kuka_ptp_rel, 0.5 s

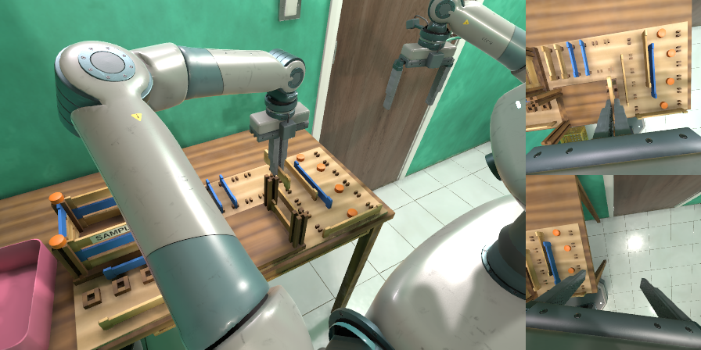R joints 106 72 -81 102 -80 112 -126, 506 -499 264, 0 0 -100, -37 -93 0, 128. L joints 117 10 -106 101 114 -76 79, 529 -43 199, 1 0 -100, -9 -100 0, 6. Torso joints 628. Camera 61 303 713, 62 -40 -68, -54 -84 1

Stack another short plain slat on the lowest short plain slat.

R: PTP_REL {A1 0.08, A2 -0.06, A3 0.03, A4 -0.10, A5 0.03, A6 0.11, A7 -0.02}
L: PTP_REL {A1 0.43, A2 0.47, A3 -0.30, A4 4.63, A5 -0.85, A6 1.91, A7 3.75}
L: GRIP(0.0)
SET_torso({t1 -1.0})
